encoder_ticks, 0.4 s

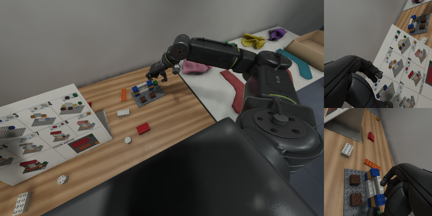R joints 67 63 -69 115 85 -58 -7, 481 -185 149, -1 0 -100, 57 82 -1, 28, tips 13 11 90, 13 67 91, 5 36 63, -8 34 56, -18 33 51. L joints 120 99 -91 118 107 -80 -10, 381 383 317, 0 0 -100, -83 56 0, 44, tips 13 -11 104, 20 -67 105, 5 -68 106, -9 -34 55, -18 -33 50. Torso joints 665. Base. Camera 113 -29 559, 45 -23 -86, -45 -90 0
2807,2769,1262,3353,3014,1392,1968,28,13,11,90,13,67,91,5,36,63,-8,34,56,-18,33,51,3408,3169,1015,3393,3269,1134,1929,44,13,-11,104,20,-67,105,5,-68,106,-9,-34,55,-18,-33,50,665,0,0,2048

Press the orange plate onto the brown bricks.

2836,2503,1223,3128,2988,1377,1897,28,13,11,90,13,68,91,5,36,63,-8,34,56,-18,33,51,3408,3171,1014,3394,3269,1135,1928,44,13,-10,104,20,-68,105,5,-68,106,-9,-34,55,-18,-33,50,666,0,0,2048
